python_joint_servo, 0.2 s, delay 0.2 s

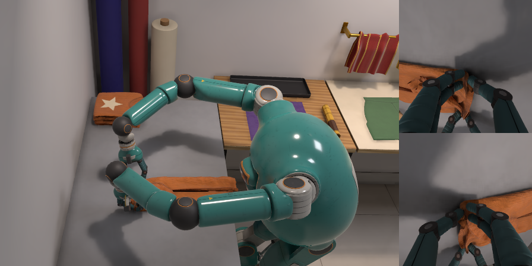R joints 105 45 -83 69 112 -80 -137, 558 -96 20, -23 21 -95, -97 -2 23, 5, tips 0 -12 146, 12 9 147, -12 11 147. L joints 106 37 -82 64 -69 80 48, 558 36 20, -23 -20 -95, 97 1 -23, 4, tips 0 12 145, 12 -9 147, -12 -10 147. Torso joints 407. Base. Camera 484 1099 1290, -9 -76 -65, -100 5 9
right.servo_j([1.828, 0.794, -1.452, 1.201, 1.951, -1.400, -2.394])
right.gripper.move(0.005)
right.move_thumb(0.000, -0.012, 0.146)
right.move_index(0.012, 0.009, 0.147)
right.move_middle(-0.012, 0.011, 0.147)
left.servo_j([1.853, 0.649, -1.436, 1.115, -1.212, 1.400, 0.840])
left.gripper.move(0.004)
left.move_thumb(0.000, 0.012, 0.145)
left.move_index(0.012, -0.009, 0.147)
left.move_middle(-0.012, -0.010, 0.147)
torso.move(0.407)
base.move(0.000, 0.000, 0.000)

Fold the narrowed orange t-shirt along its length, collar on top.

right.servo_j([1.825, 0.791, -1.453, 1.197, 1.953, -1.401, -2.395])
right.gripper.move(0.001)
right.move_thumb(0.000, -0.010, 0.145)
right.move_index(0.012, 0.005, 0.147)
right.move_middle(-0.012, 0.001, 0.147)
left.servo_j([1.852, 0.646, -1.436, 1.108, -1.211, 1.402, 0.836])
left.gripper.move(0.000)
left.move_thumb(0.000, 0.010, 0.145)
left.move_index(0.012, -0.003, 0.146)
left.move_middle(-0.012, -0.001, 0.147)
